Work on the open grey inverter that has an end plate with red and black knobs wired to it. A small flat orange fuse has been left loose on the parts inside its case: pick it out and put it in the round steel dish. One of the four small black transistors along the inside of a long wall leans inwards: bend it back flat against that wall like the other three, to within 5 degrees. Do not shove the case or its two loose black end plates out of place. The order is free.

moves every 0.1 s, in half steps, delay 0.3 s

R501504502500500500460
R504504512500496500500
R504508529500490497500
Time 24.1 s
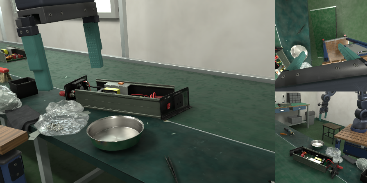C519 R476531348509600497456501410110e390383326

R505512555501480494500
R505518583503470490500
R506524609504462488500
R507528630505456487500
R507530642504450485500
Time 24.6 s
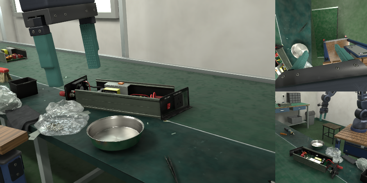C519 R476532353511599498461502408078e390383327

R506530647506448484500
R506530650506448484500
R506528650506448484500
R506530650506448484500e532518548
R505530649506448484500
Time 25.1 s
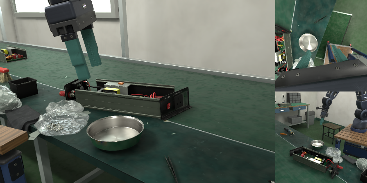C519 R477537378520598505492507401070e397385333

R504530651506448484500
R503530650506448484500
R503530650506448484500
R503530650506446484460
R505532649506448484460
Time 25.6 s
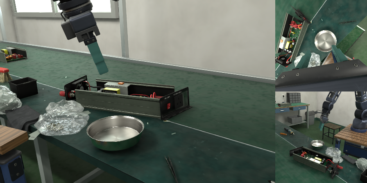C519 R478542407526595516528509404070e405389344

R505534649504448485460
R502538648504452485500
R502542645505454487478
R501546644505458487500e532546573
R505550641505458487500
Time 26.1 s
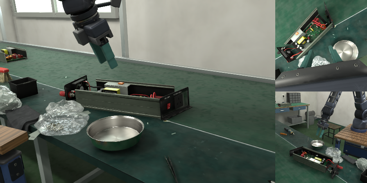C519 R479547436528591529560507420040e415397357

R502548634505462489500
R504544620505466489500
R501536598504472492500
R502528572503480493500
R502520545502488496500
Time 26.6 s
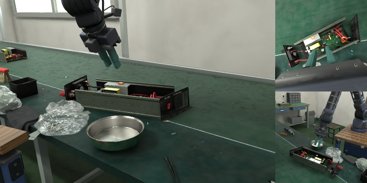C519 R479555463526588539580502441029e424407372

hold
hold
R501504504500498500500
hold
hold
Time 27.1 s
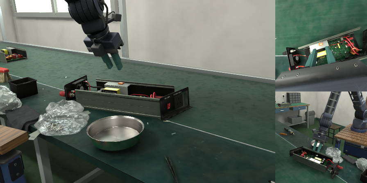C519 R479560475525587543587500450029e429414379

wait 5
R504506502
hold
R505506504
R504506502
hold
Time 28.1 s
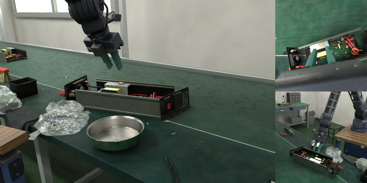C519 R479560475525587544587500451029e429415379

hold
hold
R506516508
R509532516500502500500
R513550525
R515562528500504500500
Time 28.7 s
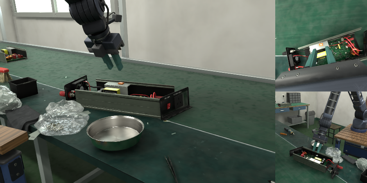C519 R479560475525587543587500451029e429415379

R518564529
R515558528
R513548522
R511536519
R509524513
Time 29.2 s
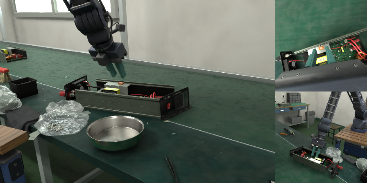C519 R481569480525587543586500449029e430421387

R506516508
hold
hold
R503504500
R503504500500500500487
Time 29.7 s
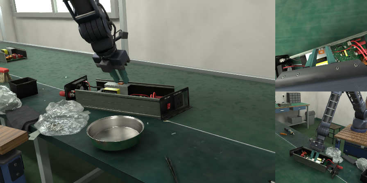C519 R483575483526587543586500449029e432426392

hold
hold
hold
hold
hold
R502486499500504500497
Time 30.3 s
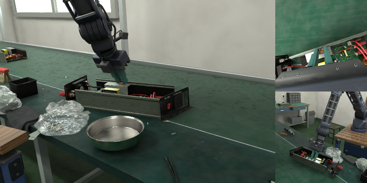C519 R483575483526586543586500449018e432426392

R503466493500508500500
R503442483500516500500
R505434469498524501500
R506444442498532501500
R508462414498542501500
R507482392500546500500
R508492379499550498500
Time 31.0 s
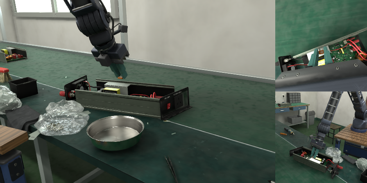C519 R483568480529586541582500443018e427421390

R507498372499552498500
R508500369499552498500
R508502367500554500500
R508506367500552500500
R508512362500550500500
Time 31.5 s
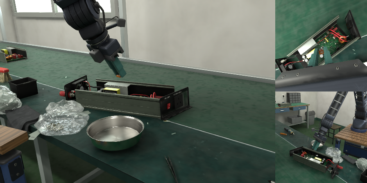C519 R484563461539587531562500422018e408412393

R507516361499548498500
R506522356497546500500
R506528356497544500500
R504530364498540501500
R504528377500536500500
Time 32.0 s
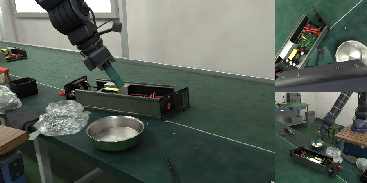C519 R485563434547587516532501405018e394410397

R502522406500528500500
R501518433499520498500
R502512462
hold
R503504493498502501500
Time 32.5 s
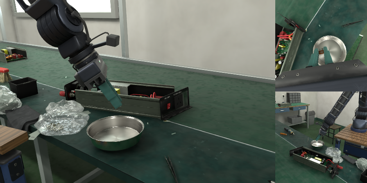C519 R486568409550587503506501400018e391412401

hold
hold
hold
R502518503
R501534502
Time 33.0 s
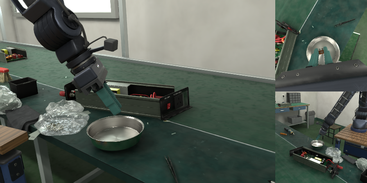C519 R486569403550586500501500400018e390413402

R501554502e518530529
R501566502e523540535
R503570500e525544539
R503566500e519544538
R501554502e515536531
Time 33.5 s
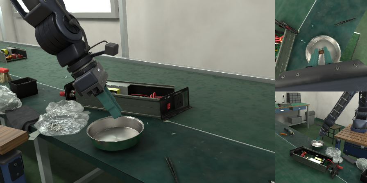C519 R486572404550587500501500400018e391416405

R500542500e509526520
R500526500e505512511
R502518499501502502515e502504503
Re500498497
hold
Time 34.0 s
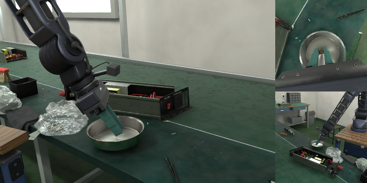C519 R486583404550587500501499400018e396425413

R501504502500500500500
hold
hold
hold
R503488500
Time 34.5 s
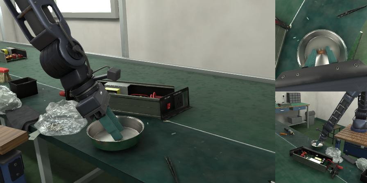C519 R486585403550587500500500400033e397426414

R503470500501502504500
R502446503500506507500
R503430508501510512500
R505426524502514516500
R510430545502518523500
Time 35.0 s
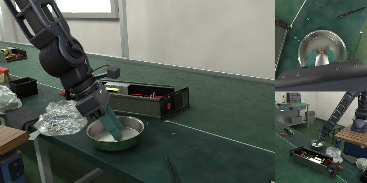C519 R486584404550587500500500400033e396425413

R519442575502524530500e559440392
R523454599503528535500
R526470616503532539500
R526482624505532541500
R527496625503530539500
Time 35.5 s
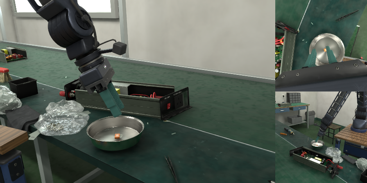C519 R487570409539592497490500400033e402411394

R527506625504530537500e574548511
R526512616504526534500e564552521
R523514601504522529500
R517512576503516522500
R512510555502512516500
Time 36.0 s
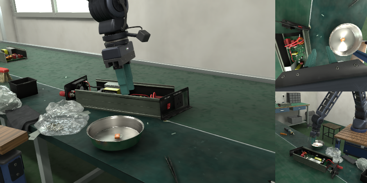C519 R492566432514599493470497405033e418415390

R508508531
hold
hold
R502504503
hold
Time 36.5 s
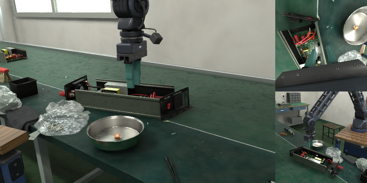C519 R495567447498600493460493409033e427424395

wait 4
R503518500
R503532500
R503550500
R502562499
R502566499
